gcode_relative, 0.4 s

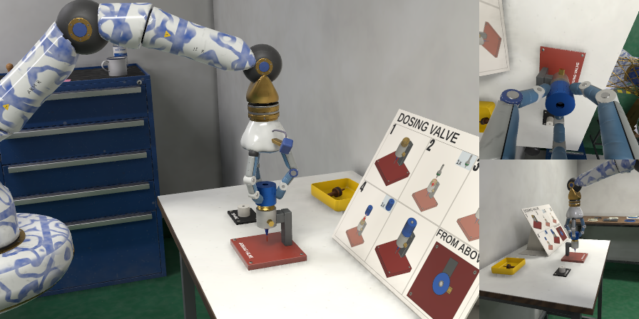R 592 -173 949, 1 0 -100, -89 46 0, 34, tips 0 -24 146, 23 13 146, -22 13 146. Camera 144 -1215 1351, 34 90 -28, 93 -36 -4

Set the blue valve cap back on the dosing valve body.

G91 G1 X0.4 Y0.0 Z-0.2 A-0.1 B-0.1 C-10.0 S19.6
